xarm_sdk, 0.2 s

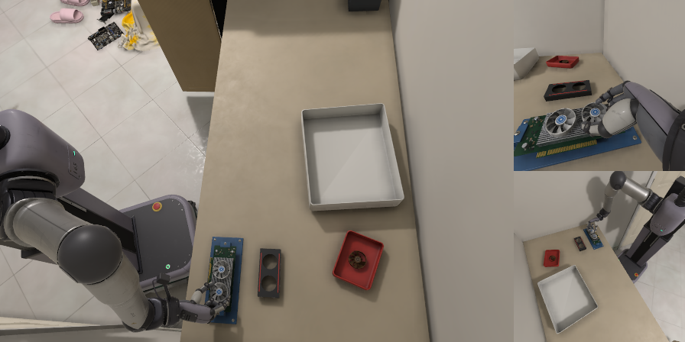R 376 -395 50, 60 45 -67, 60 -80 0, 27, tips 13 12 104, 13 64 105, 5 38 55, -8 35 48. Base. Camera 540 -505 948, 2 41 -91, 95 -29 -10
arm.set_servo_cartesian([375.9, -394.7, 50.5, -179.7, -48.2, 36.4])
arm.set_gripper_position(280)
arm.move_thumb(13.3, 11.5, 104.2)
arm.move_index(12.8, 63.5, 105.3)
arm.move_middle(5.1, 37.7, 54.7)
arm.move_ring(-8.2, 35.4, 48.2)
base.move(0.0, 0.0, 0.0)

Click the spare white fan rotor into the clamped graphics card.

arm.set_servo_cartesian([375.7, -394.2, 46.7, -179.7, -48.1, 36.4])
arm.set_gripper_position(120)
arm.move_thumb(13.7, 18.7, 103.4)
arm.move_index(13.3, 56.0, 104.4)
arm.move_middle(5.2, 37.7, 54.4)
arm.move_ring(-8.2, 35.5, 47.8)
base.move(0.2, 0.0, 0.0)
